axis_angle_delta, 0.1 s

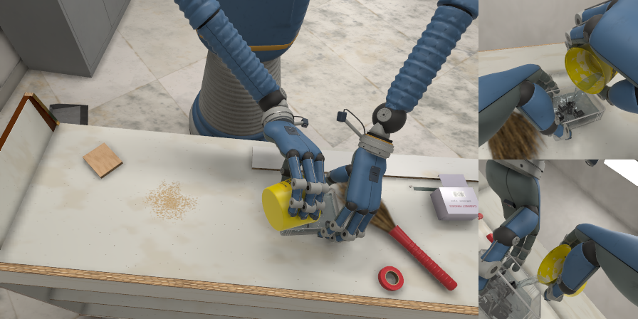R 896 234 148, 84 5 -54, 48 41 78, 115, tips 26 -3 198, 37 138 200, 7 137 199, -22 136 194. L 854 326 39, 16 -43 -89, -98 -19 -9, 115, tips 26 -1 199, 37 -142 200, 7 -141 199, -22 -140 193. Camera 1263 98 936, -52 -3 -86, -14 99 5

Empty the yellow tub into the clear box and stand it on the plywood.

right position: -0.4 0.7 0.2; rotation: -0.86 -0.51 0.08 6.4; gripper: 10.0; thumb: -0.1 2.0 0.2; index: 0.0 -1.4 0.0; middle: 0.0 -0.8 -0.1; ring: 0.0 -0.4 0.0
left position: 0.0 0.0 0.0; rotation: 0.01 -0.78 0.63 0.1; gripper: 10.0; thumb: -0.1 -2.2 0.1; index: 0.0 1.1 0.0; middle: 0.0 0.6 -0.1; ring: 0.0 0.4 0.0
